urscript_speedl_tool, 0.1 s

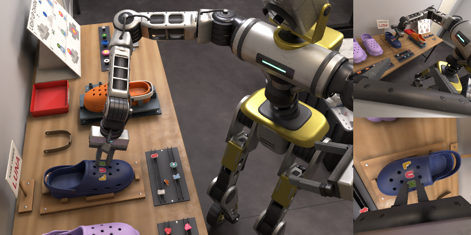R -238 925 735, -31 94 -14, -93 -33 -15, 21. L 285 666 521, -68 43 60, 64 -5 76, 110. Base. Camera 1830, -1 71 71, 100 1 0

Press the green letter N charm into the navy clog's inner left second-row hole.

speedl(in_tool([0.006, 0.000, 0.022, 0.00, 0.00, 0.00]), a=5) # right
rq_move(229) # right
speedl(in_tool([0.000, 0.000, 0.000, 0.00, 0.00, 0.00]), a=5) # left
rq_move(0) # left
set_base([0.000, 0.000, 0.00])
